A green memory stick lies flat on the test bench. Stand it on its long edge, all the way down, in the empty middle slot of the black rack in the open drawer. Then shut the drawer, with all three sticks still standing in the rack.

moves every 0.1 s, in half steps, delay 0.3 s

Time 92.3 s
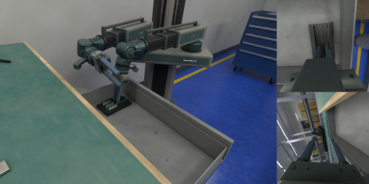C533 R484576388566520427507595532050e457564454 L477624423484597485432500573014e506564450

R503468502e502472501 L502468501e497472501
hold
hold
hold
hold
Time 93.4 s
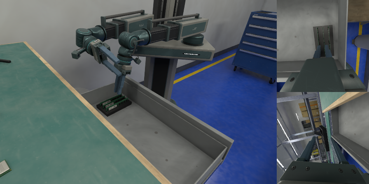C533 R484566388566520427507595532050e457553454 L480614422480596482432500573014e511553451

L601448466478502536500
L603454463482502529500
L607470467488500516500
L612488478492500505500
L616508492499500490500
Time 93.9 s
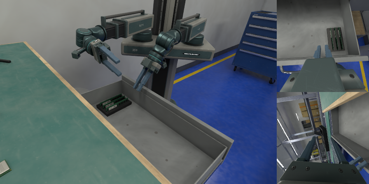C533 R484566388566520427507595532050e457553454 L504603415451579464433492574014e548553459

L613522504503500480500
L596524508504500479500
L578520506504500482500
L554514503504500486500
L533508504
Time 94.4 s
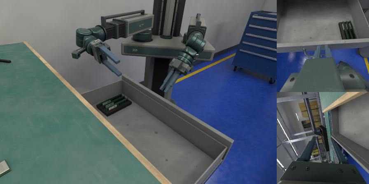C533 R484566388566520427507595532050e457553454 L533602410450577461434495575014e572553459

L514502504500500496500
L506500501
hold
hold
hold
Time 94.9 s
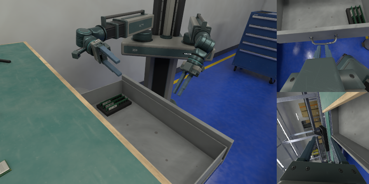C533 R484566388566520427507595532050e457553454 L546605411458583463434500575014e578553459

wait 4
R499502502 L499502502
R499514502e500516500 L499514502e498516499
R501530503e500532500 L502532501e498532499
R502544501e500542500 L502546501e498542496
R502554501e501546498 L502554501e496546495
R502554501e501544498 L500554500e494544494
